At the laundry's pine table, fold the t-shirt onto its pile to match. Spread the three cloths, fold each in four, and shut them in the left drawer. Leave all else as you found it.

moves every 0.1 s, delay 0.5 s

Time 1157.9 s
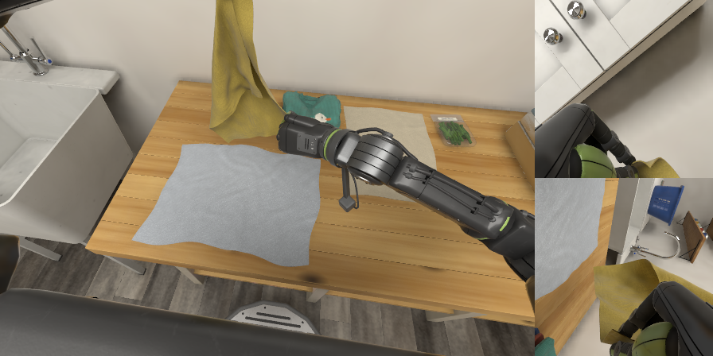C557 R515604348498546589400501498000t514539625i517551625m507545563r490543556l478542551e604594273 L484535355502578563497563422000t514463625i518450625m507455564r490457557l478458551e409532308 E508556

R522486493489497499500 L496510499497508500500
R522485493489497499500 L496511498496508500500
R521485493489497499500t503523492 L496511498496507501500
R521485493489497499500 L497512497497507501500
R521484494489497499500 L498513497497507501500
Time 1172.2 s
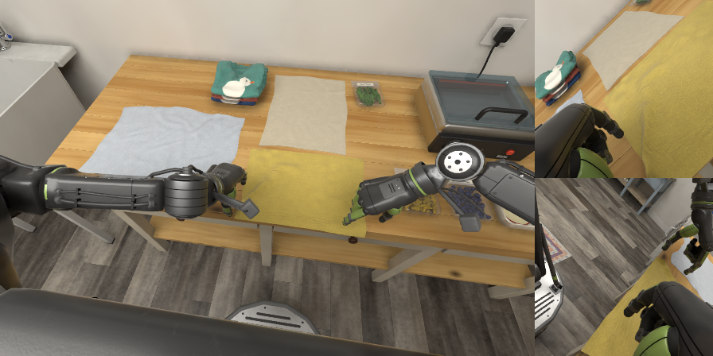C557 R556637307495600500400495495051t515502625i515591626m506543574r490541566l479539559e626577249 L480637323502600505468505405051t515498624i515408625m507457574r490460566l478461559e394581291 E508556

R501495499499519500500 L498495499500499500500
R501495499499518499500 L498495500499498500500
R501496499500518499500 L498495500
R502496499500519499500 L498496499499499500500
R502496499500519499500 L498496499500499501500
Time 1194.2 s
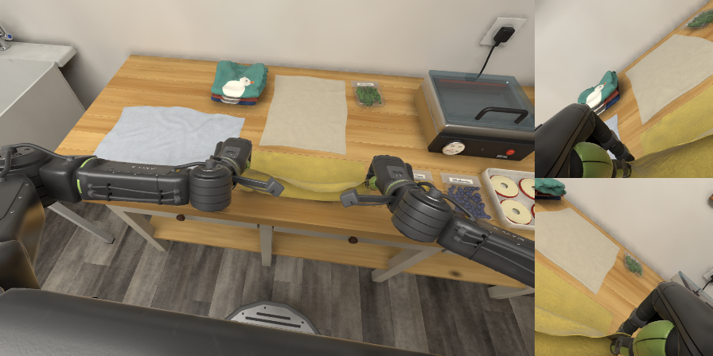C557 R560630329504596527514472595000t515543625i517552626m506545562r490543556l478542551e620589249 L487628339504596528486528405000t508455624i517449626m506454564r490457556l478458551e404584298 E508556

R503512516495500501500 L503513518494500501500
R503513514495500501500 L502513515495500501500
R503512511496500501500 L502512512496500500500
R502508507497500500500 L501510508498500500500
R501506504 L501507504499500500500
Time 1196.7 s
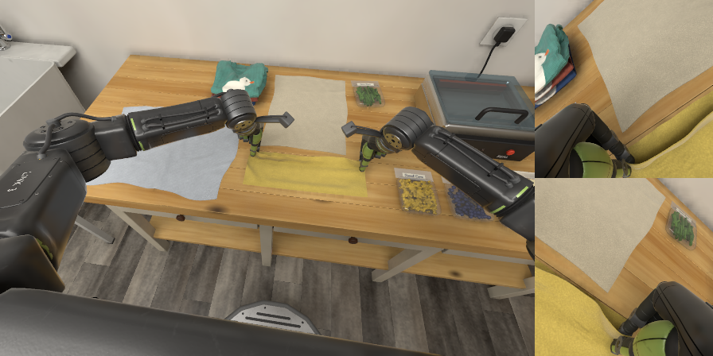C557 R565644350497598480514521597000t515543625i517552626m506545562r490543556l478542551e608588270 L491644362497598480486479403000t508455624i517449625m506454564r490457556l478458551e420580308 E508556

R499500499500500500500 L500500498500500500500
L500500498
hold
R500500498t502521492 Lt509481493
Rt502511496i502488496m500499503r500499502l500499501 Lt508490497i502510496m500501501r500501502l500501501
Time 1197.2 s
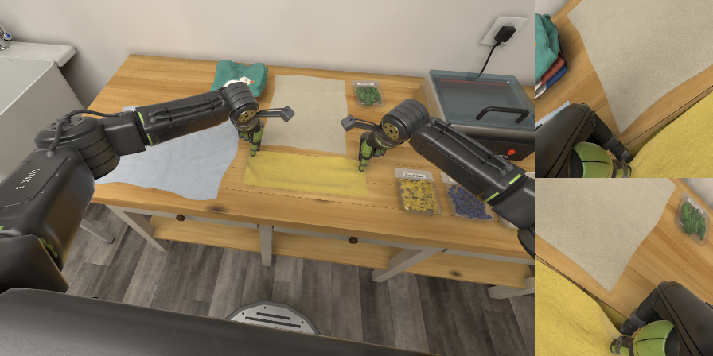C557 R565645351496596473514527595000t515543625i517552626m506545562r490543556l478542551e605587274 L491645364496596473486473405000t508455624i517449625m506454564r490457556l478458551e424580309 E508556

Rt501493499i499508500m500498507r500499503l500499502 Lt507509500i499493500m500503505r500501504l501502506
Rt501483500i498520501m500501508r500498508l501498507 Lt508517500i498480500m500502509r500502508l500501506
Rt501479499i498520499m500501507r500499505 Lt508523500i498477500m500501508r500501505l501501506
Ri499517498m500500502 Lt504518500m500501504l501501504
Rt499493499i499513498m500500502r500500502l500500502 Lt500508500i499488500m500500502r500500502
Rm500500502
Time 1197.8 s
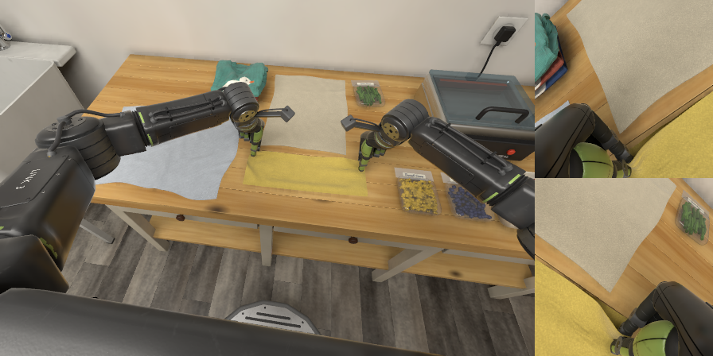C557 R565645352496596473514527595000t515541625i517554626m506544566r490542558l478541552e605587274 L492645364496596473486473405000t508457624i517449625m506456566r490458558l478459553e424580309 E508556

Ri499507501m500499503r500500502 Li499493501r500500502
Li499494501r500500502
Ri499504502r500499501
Rr500499501
Li499495501
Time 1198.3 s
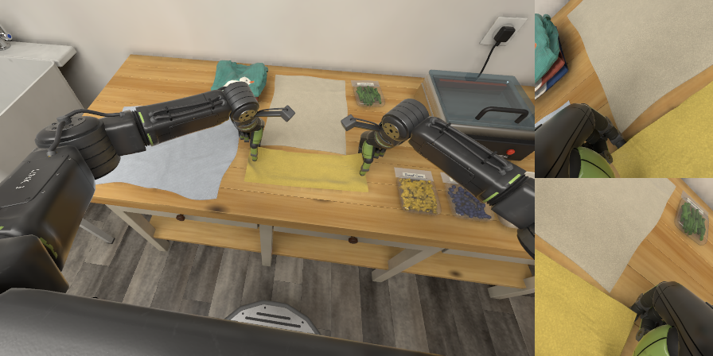C557 R565645352496596473514527595022t515521624i515573623m506544572r490541564l478539559e605587274 L492645364496596473486473405021t516479624i515429624m506457574r490460564l479461559e424580310 E508556

R500502498499500500500i499504501
Ri499504501
R500502499t500492500i500512501 L499502498t500507500i499488501
R500499500t500483500i500524499 L499499499t500517500i500475499e508497503
R501495501i500527499 L499495501i500472498
R502490503i500523498 L499490504i501476497
R502484504i501511498 L500485504
R501479503500499500500i500497500 L499480502500501500500i500505501
R501479501501497501500i500489501 L499479500501504499500i500512502
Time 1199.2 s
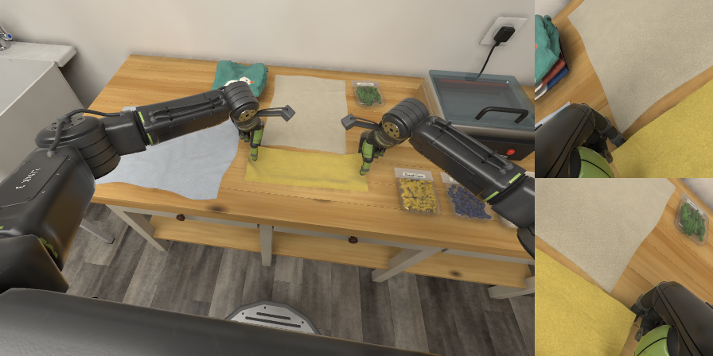C557 R565644352496596473514527595027t515517624i515575625m506543575r490540566l478539559e605586275 L492644364496596473486473405027t515482624i515425625m506457574r490460566l479461559e424579310 E508556

R502481499504491501500i500489501 L498481499503509498500i500512502
R501484498506486501500i500493501 L498483497505514498500
R501486496506484501500 L497484496506516497500
R501486495506484502500 L497485495505516497500
R501486495506484502500 L496487494505516497500
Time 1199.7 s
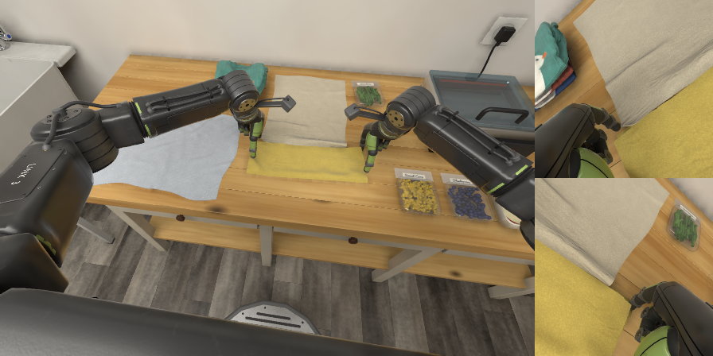C557 R566638354496596473513528595053t515504624i515601624m506543575r490540566l478539559e605584275 L492638365496596473486473405053t515496624i515399623m506457574r490460566l479461559e424577310 E508556

R501487494506484501500 L496487493506517497500e489495497
R501488492506484501500 L495488492506517497500
R501490491506483502500 L495489490505516496500
R501491490506483502500 L494491488505516496500
R500493488505484502500 L494493487505516497500
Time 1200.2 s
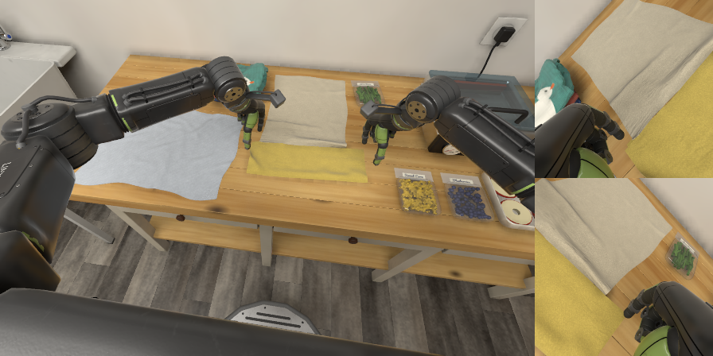C557 R567629353500598482487517598047t515504624i515589625m506543575r490540566l478539559e612581270 L490629365495598483459482410047t515496624i515410625m506457574r490460566l479461559e415573308 E508556

R500495488505486501500 L494495487505515497500
R500497489504488501500 L495497488504512498500
R500499491503491501500 L495499490503509498500
R500500493502494501500 L497500493502506499500
R500500495e498499504
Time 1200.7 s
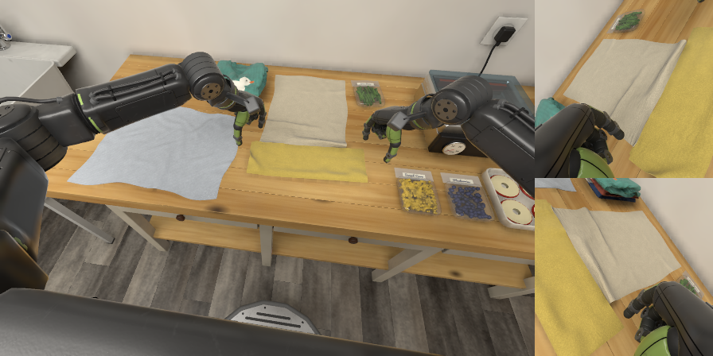C557 R568623351501600493460507591047t515504624i515589625m506543575r490540566l478539559e616579265 L488623362497600493435493424047t515496624i515410625m506457574r490460566l479461559e407571305 E508556

L499500497
hold
hold
hold
L500500499
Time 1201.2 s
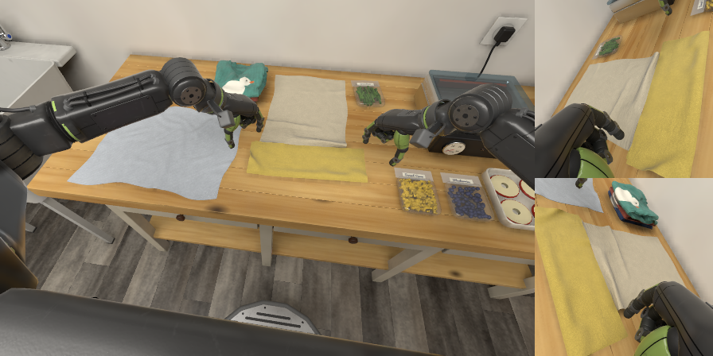C557 R568622346500600500442500582047t515504624i515589625m506543575r490540566l478539559e620579260 L486622357500600500421500439047t515496624i515410625m506457574r490460566l479461559e401572301 E508556

hold
hold
R499500498
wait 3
R497500501500498500500 L503500497501502500500
R493500505501496500500 L507500495501504500500
R487501510501493500500 L513501493502506501500
R483501513501490500500 L517502492504508501500
R480501516501488500500 L521502491505510501500
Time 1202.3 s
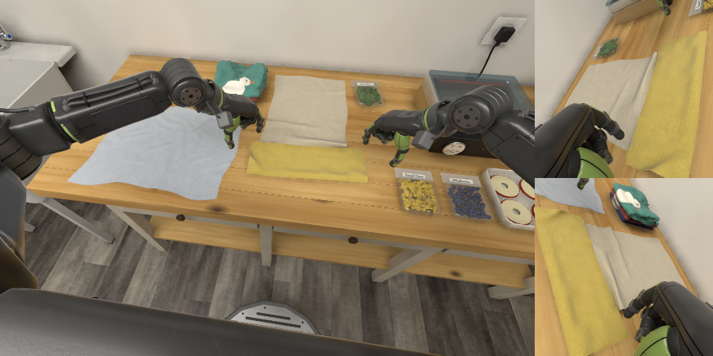C557 R568622346500600500442500582047t515504624i515589625m506543575r490540566l478539559e620578259 L486622357500600500421500439047t515496624i515410625m506457574r490460566l479461559e400572301 E508556

R479502516501487500500 L522503490506511501500
R478504515501486500500 L522504490506512501500
R479504514501486500500 L522505490506512501500e518501510
R479505513501487499500 L521506491506512501500e519501510
R480506512501487499500 L521506491506512501500e519505508
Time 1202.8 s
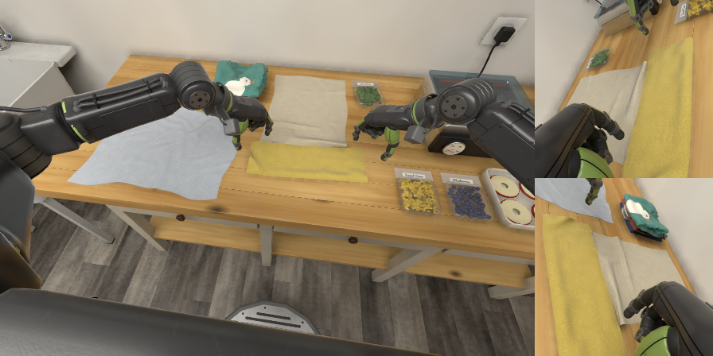C557 R562622351500600501433499574047t515504624i515589625m506543575r490540566l478539559e616579265 L492622355499600505415502448047t515496624i515410625m506457574r490460566l479461559e403572302 E508556

R481507511501486500500 L519508492505512502500
R481508509501486500500 L519508492505512502500
R482508508502486500500 L519509492506512501500
R482508506502486500500 L518509492506511501500
R483508505501487500500 L516510493506511501500
